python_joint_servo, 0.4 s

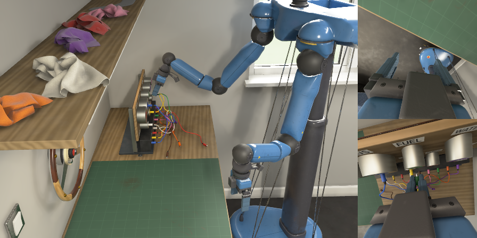R joints 29 29 94 6 -100 -12, 602 -480 1105, 39 -10 -91, -26 -97 0, 11. L joints 25 9 105 0 -114 -25, 439 386 982, 0 0 -100, 0 -100 0, 94. Torso joints 801. Base. Camera 926 1392 1958, -21 -85 -48, -97 26 -3
right.servo_j([0.506, 0.514, 1.633, 0.101, -1.739, -0.208])
right.gripper.move(0.011)
left.servo_j([0.444, 0.153, 1.830, 0.000, -1.983, -0.444])
left.gripper.move(0.094)
torso.move(0.801)
base.move(0.000, 0.000, 0.000)

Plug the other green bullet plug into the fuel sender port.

right.servo_j([0.499, 0.550, 1.570, 0.097, -1.712, -0.204])
right.gripper.move(0.000)
left.servo_j([0.444, 0.152, 1.831, 0.000, -1.984, -0.444])
